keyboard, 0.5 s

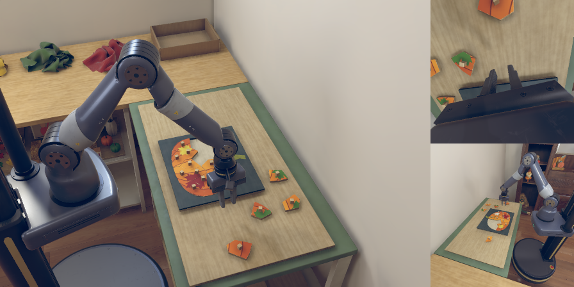R 35 1037 866, 6 99 -12, -91 0 -41, 27. Base. Camera 1915, 0 67 74, 100 0 0

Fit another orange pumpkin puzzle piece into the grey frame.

> d28 f6 s111 i6 q8 j3
